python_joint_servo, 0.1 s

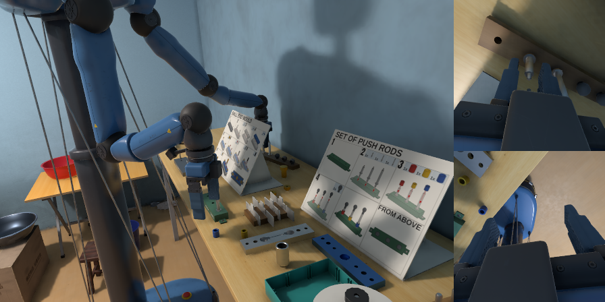R joints 25 -9 122 0 -113 -13, 341 -340 197, 0 0 -100, -22 -98 0, 94. L joints 40 35 39 0 -73 15, 487 554 65, 0 0 -100, 82 -57 0, 30. Torso joints 829. Base. Camera 496 -1072 573, -12 94 -31, 99 9 -10
right.servo_j([0.443, -0.150, 2.127, -0.004, -1.978, -0.226])
right.gripper.move(0.094)
left.servo_j([0.693, 0.606, 0.672, -0.001, -1.283, 0.269])
left.gripper.move(0.030)
torso.move(0.829)
base.move(0.000, 0.000, 0.000)

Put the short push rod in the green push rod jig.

right.servo_j([0.444, -0.150, 2.127, -0.004, -1.978, -0.227])
left.servo_j([0.692, 0.629, 0.596, -0.001, -1.226, 0.270])
left.gripper.move(0.024)
